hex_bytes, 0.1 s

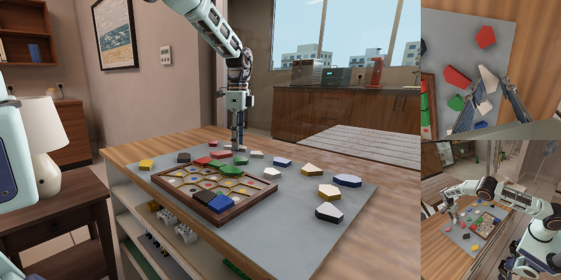R 94 231 751, 0 100 0, 42 0 91, 40. Base. Camera 271, -1 29 96, 100 2 0

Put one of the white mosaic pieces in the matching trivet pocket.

7FF8007C9800800800C83800800800
